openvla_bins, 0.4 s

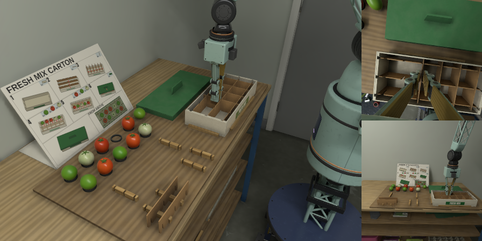R 144 -103 1205, -1 82 57, 49 -50 72, 12. Base. Camera 695, 1 -82 -58

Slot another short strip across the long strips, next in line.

123 114 102 128 133 132 26 128 128 128
